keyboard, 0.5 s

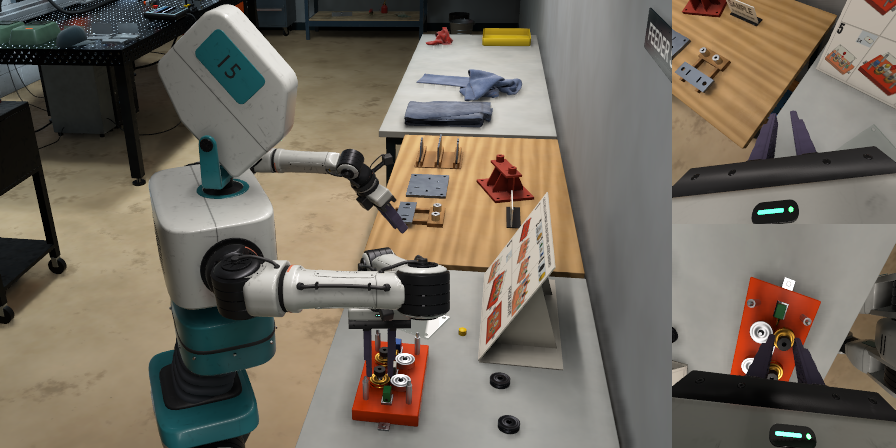R 63 987 1351, 0 100 0, -100 0 3, 34. L 144 898 1886, 50 82 28, 49 -1 -87, 25. Base. Camera 1059, -1 43 90, 100 3 0

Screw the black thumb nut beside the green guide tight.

R> r1 w1 e6 x34 L> r1
